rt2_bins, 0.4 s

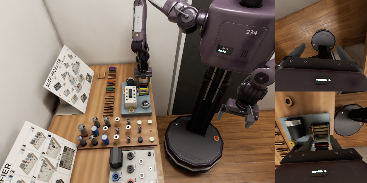R 136 -438 87, 0 0 -100, -48 88 0, 59. L 305 97 197, 0 0 -100, 8 -100 0, 110. Base. Camera 866 -84 864, -60 -33 -73, -44 90 -4

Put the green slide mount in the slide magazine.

0 135 113 159 128 128 128 119 128 128 128 128 128 128 0 128 128 128
